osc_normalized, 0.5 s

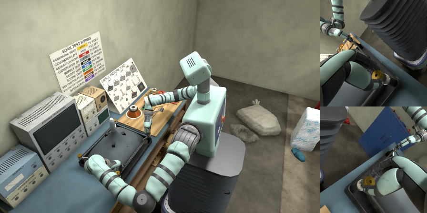R 354 39 885, -1 0 -100, -16 99 0, 18, tips 12 23 105, 20 55 105, 6 54 106. L 369 374 885, 0 -2 -100, 22 98 -2, 18, tips 12 -24 105, 20 -54 105, 5 -55 105. Base. Camera -99 873 1868, 32 -71 -63, -91 -41 0

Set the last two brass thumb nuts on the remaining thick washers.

[-0.007, -0.004, -0.031, 0.000, 0.000, 0.000, 0.91, 0.000, 0.000, 0.000, 0.000, 0.000, 0.000, 0.000, 0.000, 0.000, 0.006, -0.002, -0.034, 0.000, 0.000, 0.000, 0.91, 0.000, 0.000, 0.000, 0.000, 0.000, 0.000, 0.000, 0.000, 0.000, 0.000, 0.000, 0.000]
